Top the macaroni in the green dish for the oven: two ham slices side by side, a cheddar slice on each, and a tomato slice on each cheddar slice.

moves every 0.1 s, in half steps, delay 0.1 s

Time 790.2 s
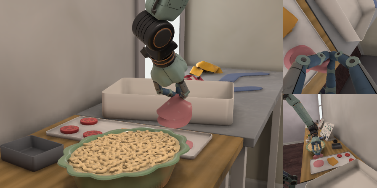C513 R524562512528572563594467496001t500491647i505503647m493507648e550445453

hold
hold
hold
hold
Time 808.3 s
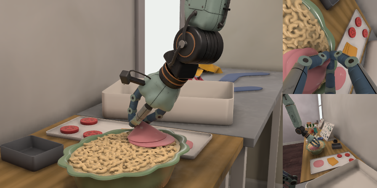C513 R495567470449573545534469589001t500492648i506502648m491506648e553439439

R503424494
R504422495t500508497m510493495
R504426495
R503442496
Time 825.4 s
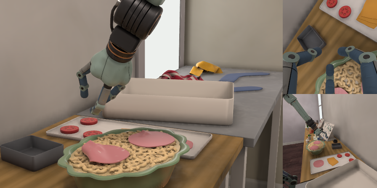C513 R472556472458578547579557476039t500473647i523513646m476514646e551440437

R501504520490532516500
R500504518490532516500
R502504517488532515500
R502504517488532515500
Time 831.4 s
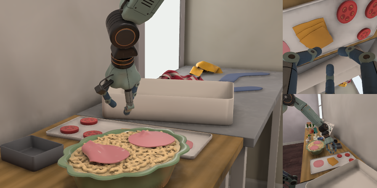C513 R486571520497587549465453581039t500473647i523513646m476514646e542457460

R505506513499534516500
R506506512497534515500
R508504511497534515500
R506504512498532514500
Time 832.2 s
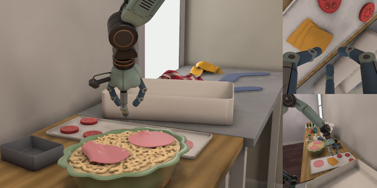C513 R488573524501588547506453588039t500473647i523513646m476514646e542459463

R503502505499514507500
R506504511498530514500
R506506512498536514500
R506506512498534514500
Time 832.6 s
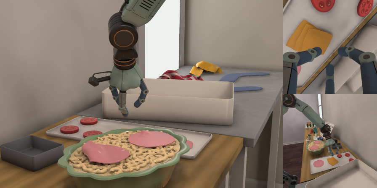C513 R489574525501589546522455587039t500473647i523513646m476514646e542460464

R506506512498534514500
R508506511498534514500
R508506511497534515500
R506506512498534517500
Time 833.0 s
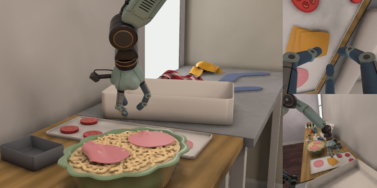C513 R490575528503590544548460578039t500473647i523513646m476514646e542461466

R506508512499534516500
R506508511498534514500
R505508509498534514500
R506508511498534514500
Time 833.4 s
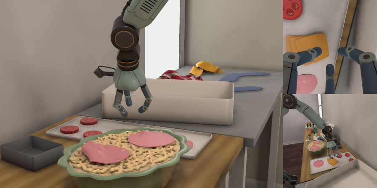C513 R491577530503591541571469563039t500473647i523513646m476514646e542462468

R506508512498534514500
R506512512498534514500
R509524518498528513500
R509536522498520510500
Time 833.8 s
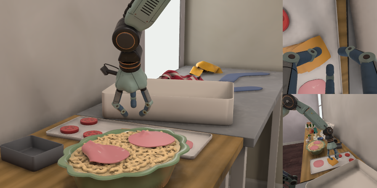C513 R493579533504592539587478544039t500473647i523513646m476514646e543464470

R508542523
R506544515501504502500
R502528508
R501508502500500500500
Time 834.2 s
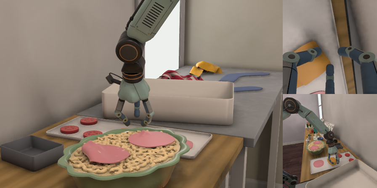C513 R494588537504592538591481537039t500473647i523513646m476514646e541470475

R500500500
hold
hold
R502502499499500503500
R504504498500498504500
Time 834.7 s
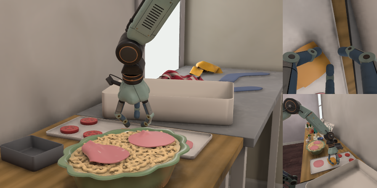C513 R494589537503592538591481537039t500473647i523513646m476514646e541471475

R504506498
R504508498
R502510499
R500510500
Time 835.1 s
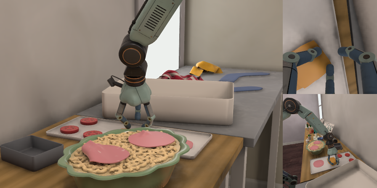C513 R495590537501592538591483538039t500473647i523513646m476514646e542471475

R500510500
R500500500
hold
hold
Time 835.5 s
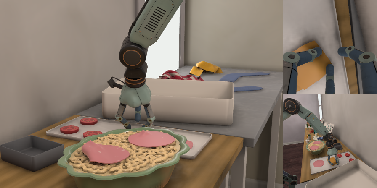C513 R495591537501592538591483538038t500473647i523513646m476514646e541472476

hold
hold
hold
R500502500
R500506500
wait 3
R501506497499500503500t500504500i496498500m503498500
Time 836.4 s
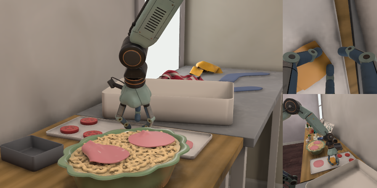C513 R495591537501592538591483538038t500474646i523513646m476514646e541472476

R503506496500500504500
R503506496t500504500
R500506496t500504500i496498500m502497500
R500506496t500504500i496498500m502497500
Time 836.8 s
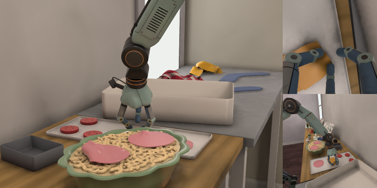C513 R495591536499592538591485538031t500477646i520512646m479514646e542471476

R500506496t500504500i496498500m502496501
R500506496t500504500i496498500
R500506496t500504500i496498500m502496501
R498506496t500504500i496498500m502495500
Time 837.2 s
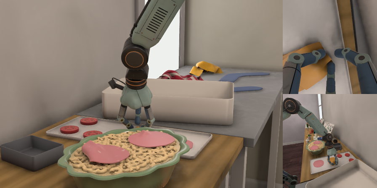C513 R495592535499592538591485538023t500482646i516509646m483513646e541471475

R498506496t500504500i496497500m502495500
R498506496t500504500i496497500m502495500
Rt500504501i496497500
Rt500504501i496498500m502495501
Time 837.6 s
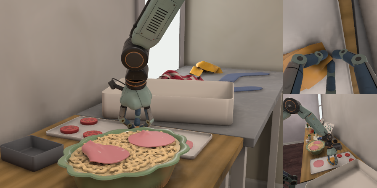C513 R495592535499592538591485538014t500487646i512507647m487511646e541471475

R502506499t500505500i495498500
Rt500500499i495498500m503495500
Ri495497500m504494500
Ri495497499
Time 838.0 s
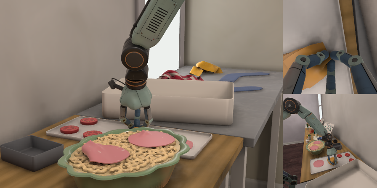C513 R495592535499592538591485538007t500489647i507505647m489510647e541471475

Ri494497499m499497500
R498500501t500501500i496499498m502496499
R497492499t500506498i491496495m507494496
R499484498t500510495i487493491m512491492
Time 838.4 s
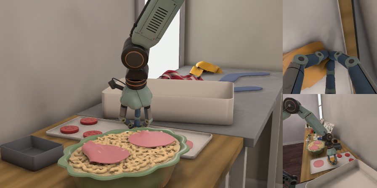C513 R495591535499592538591485538005t500487647i505502647m489508647e541471475

R499474498t500511494i485492490m515490490
R500462496
R499450494m515492491
R498434492
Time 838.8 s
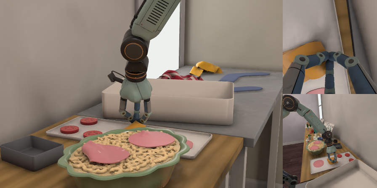C513 R495585534499592538591485538000t500490645i503501646m490505647e543467473

R498424488
R499422480
R498426474
R497442477
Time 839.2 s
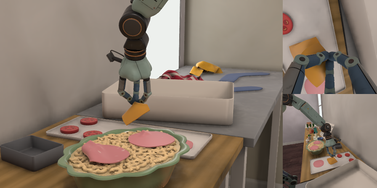C513 R494569530499592538591485538000t500490646i503501646m490505647e547457468

R499462480
R499482489
hold
hold
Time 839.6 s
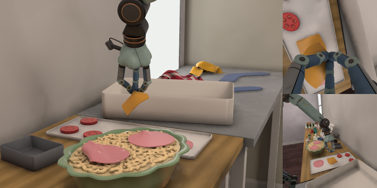C513 R494562527499592538591485538000t500490646i503501646m490505647e550451464

hold
hold
hold
hold
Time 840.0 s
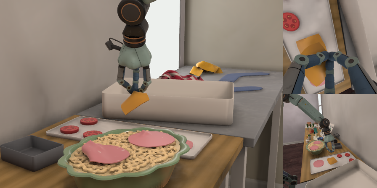C513 R494562527499593538591485538000t500490646i503501646m490505647e550451464

hold
hold
hold
hold
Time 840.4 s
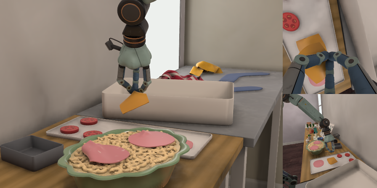C513 R494562527499593538591485538000t500490646i503501646m490505647e550451464

hold
R505486470500494500500
R510474441499486498500
R515464416499482498500
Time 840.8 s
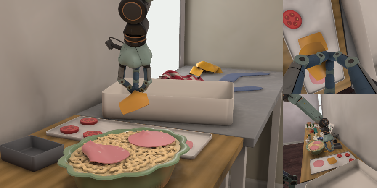C513 R495560523498592538590485541000t500490646i503501646m490505647e551449463

R517464403497478499500
R519468398496476497500
R518476396496476497500
R518484396498478496500
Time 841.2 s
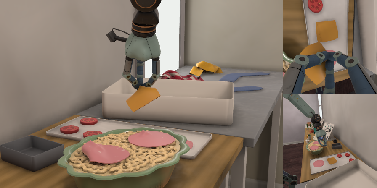C513 R499553502493593536582484556000t500490646i503501646m490505646e559438452

R520490395498478496500
R519498393496476497500
R519504393495476496500
R519510393495476496500
